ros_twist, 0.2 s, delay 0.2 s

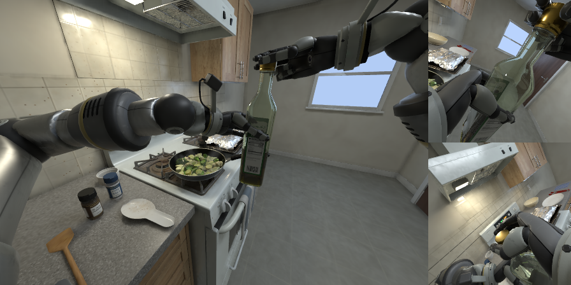R 545 110 483, -44 87 -23, 88 47 5, 18, tips 14 26 103, 21 56 105, 5 57 105, -9 36 51, -18 34 45. L 562 94 340, 25 -90 -37, -97 -26 -2, 60, tips 12 -2 106, 18 -78 107, 3 -71 106, -10 -75 102, -24 -75 92. Head 28 22. Camera 224 44 440, 82 43 -37, 47 -88 0

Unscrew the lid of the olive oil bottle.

right_twist: {linear: {x: 0.000, y: 0.000, z: 0.000}, angular: {x: 0.00, y: 0.00, z: 0.00}}
right_gripper: {position: 0.053}
right_thumb: {thumb_x: 0.002, thumb_y: 0.008, thumb_z: 0.003}
right_index: {index_x: 0.002, index_y: -0.013, index_z: -0.002}
right_middle: {middle_x: -0.004, middle_y: -0.009, middle_z: -0.002}
right_ring: {ring_x: 0.000, ring_y: -0.004, ring_z: 0.008}
right_little: {little_x: -0.001, little_y: 0.001, little_z: 0.005}
left_twist: {linear: {x: 0.000, y: 0.000, z: 0.000}, angular: {x: 0.00, y: 0.00, z: 0.00}}
left_gripper: {position: 0.045}
left_thumb: {thumb_x: 0.000, thumb_y: 0.000, thumb_z: 0.000}
left_index: {index_x: 0.000, index_y: 0.000, index_z: 0.000}
left_middle: {middle_x: 0.000, middle_y: 0.000, middle_z: 0.000}
left_ring: {ring_x: 0.000, ring_y: -0.018, ring_z: 0.000}
left_little: {little_x: 0.000, little_y: 0.000, little_z: 0.000}
head: {pan: 0.00, tilt: 0.00}
